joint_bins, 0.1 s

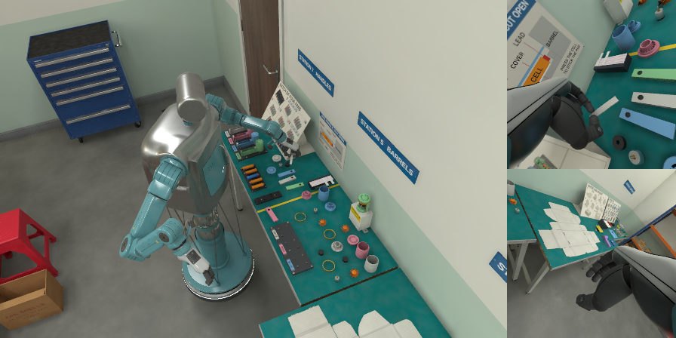R joints -21 50 63 132 59 -101 23, 287 -521 330, 1 0 -100, 91 -42 1, 38, tips 15 20 125, 21 73 125, 4 73 125. L joints -9 43 0 116 22 -64 25, 399 392 92, 0 10 -100, -100 -10 -1, 2, tips 18 -34 106, 19 -56 108, 6 -44 64. Torso joints 397. Base. Camera 740 -1075 1536, -26 65 -71, 95 30 -7

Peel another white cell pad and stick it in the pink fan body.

128 128 128 128 128 128 128 101 128 128 128 128 128 128 128 128 128 101 137 144 133 139 145 118 1 128 128 128 128 128 128 128 128 128 128 128 128 128
